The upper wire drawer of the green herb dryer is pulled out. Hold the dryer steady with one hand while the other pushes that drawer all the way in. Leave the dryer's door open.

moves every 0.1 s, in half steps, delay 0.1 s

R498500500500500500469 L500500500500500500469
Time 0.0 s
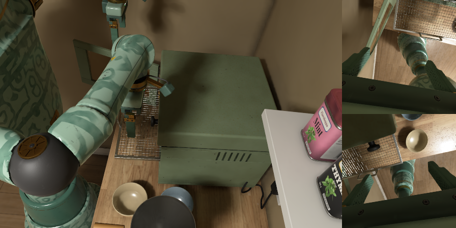C549 R489646373499600501493501400110e463592305 L471636456501600500493500400110e433580519

R493512516498504498500 L520504498500500498500
R481534537494508496460 L552508496500500494460
R472554556490512493468 L581514494501498492468
R467566564489514491460 L595518493501498492460
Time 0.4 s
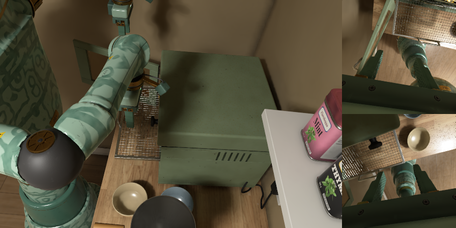C549 R486652380502600497488497401047e466595311 L480638455504600501493501400047e438579516

R461570561489514487500 L601520492501498490469
R456574555489514485500 L601522492499498488500
R465556539493510489500e508516557 L575516494499500490500
Re500470532 L534506497500500494500e513502491
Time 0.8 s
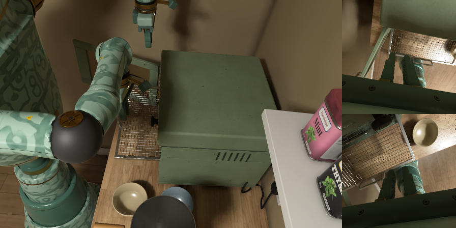C549 R478666391509599488478490403016e469600326 L500642453510600500494501400016e448580509

Re495434518 Le502496496
R498498498502500500500e491424519
Re484418523
R500498500502500500484e479420533 L502500500500500498484
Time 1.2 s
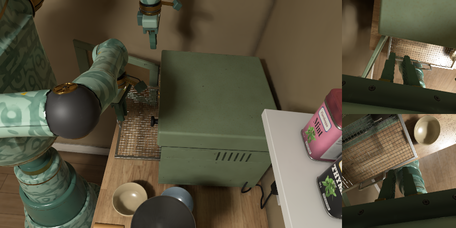C549 R477667391510599489478491403016e467585331 L501642453511599501494502400016e448579508

R487520511498504494500e486456547 L530506498500500496500
R466554526495510486500e497502564 L571514495501498492500
R452578528496512480500 L593528493501498490500
R448584522498512478500 L599536491501498488500
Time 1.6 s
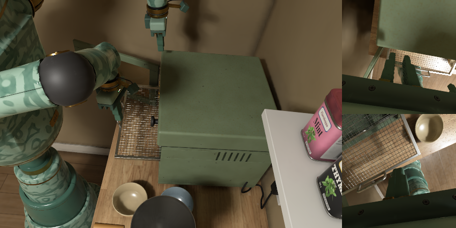C549 R471677395518597485471490405000e465583343 L513645452515599501495502400012e454580503

R451586508502510474500e504562552 L579538494499500488500
R460590495506508472500e508582531 L550538496499500490500
R473582488510506475500e507578517 L526534498
R485568485509504481500e501552516 L512530497e506512496
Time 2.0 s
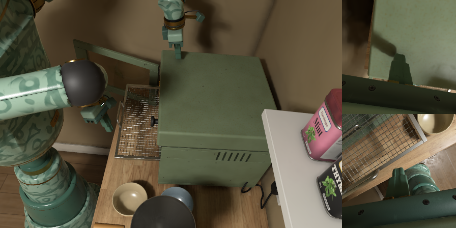C549 R463695395534593486464499407000e466598351 L525654451520598501495502400000e460585498

R495542488507502486500e497520518 L506518498
Re497508510 L502514500
hold
hold
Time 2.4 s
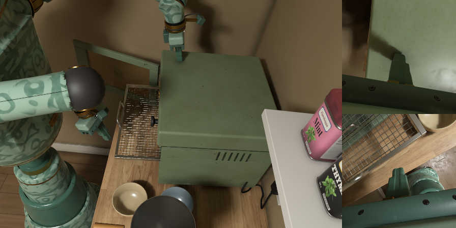C549 R462701394540591489464504407000e466601354 L525654451521598501495502400000e460585498

hold
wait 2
R506500498
hold
hold
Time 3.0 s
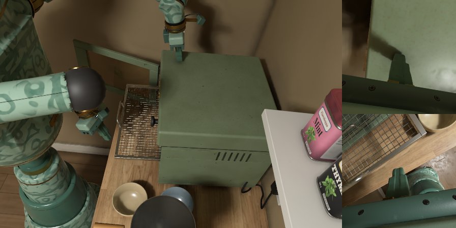C549 R463701394540591489464504407000e466601353 L525654451521598501495502400000e460585498

hold
R522508500498500496500e500512500
R542516499497502490500e502526494
R556514498495502486500e503534490
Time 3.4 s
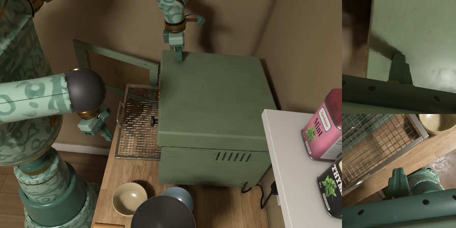C549 R467702394543590487463504407000e466603353 L525654451521598501495502400000e460586498

R564506499493502483500e500526496
R580500498494502477500e497514508
R594500499492502475500e497510512
R600498498490502473500e498522506
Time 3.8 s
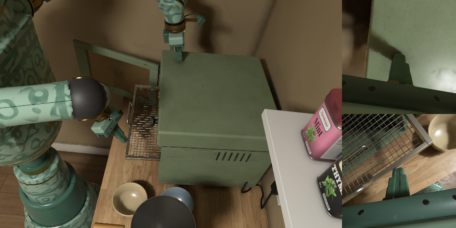C549 R482703393555582482463505407000e466607353 L525654451521598501495502400000e460586498

R600498498490502473500e495526510
R600498498492502471500e493524516
R596498497492502473500e493536510
R584498498492502477500e491532507
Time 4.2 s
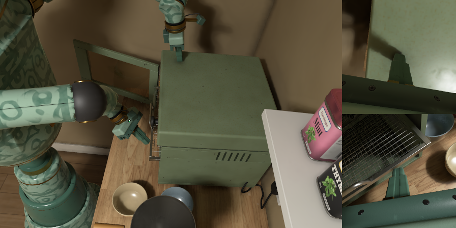C549 R503703393569568476462506408000e465614355 L525654451521598501495502400000e460586498

R568498497493502481500e491526511
R550498498495500486500
R534498499499500490500
R524498500
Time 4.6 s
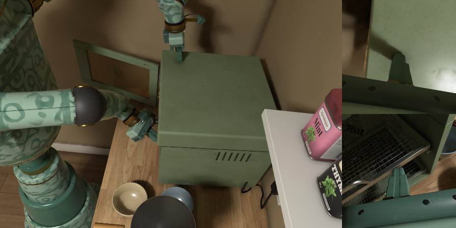C549 R511703393575560473462507408000e463618358 L525654451522598501495502400000e460585498

R524500498500500496500
hold
L502514498
R518500495 L502512500
R498500496502498506500 L500498500
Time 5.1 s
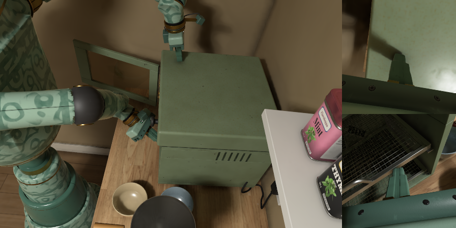C549 R512703393576560473462507408000e463618358 L525654451522597501495502400000e460585498

R468502498505498514535 L498480500502500502535
R430504501508498523500 L490454499
R402502501510498527540 L474438498500500500540
R392498502510498529540 L460434499500500500540
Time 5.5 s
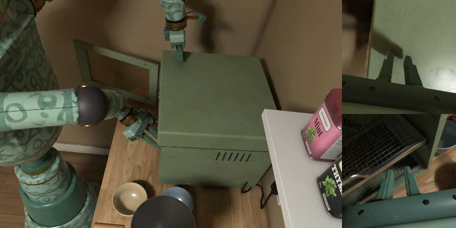C549 R503703393568569477462506408046e466613354 L525649451521598502495503400046e458581499

R396500502510498529540e511486467 L456438499500500500540
R416502502508498525536 L460450501500500502536
R438502501507498519500 L468464500
R464500499503500512500 L480478498
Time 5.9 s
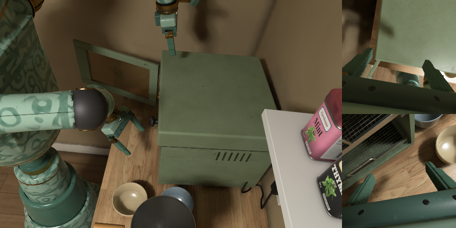C549 R484703393555581483463505407110e467611349 L516637451521598501495502400110e452576503

hold
R496500500
hold
hold
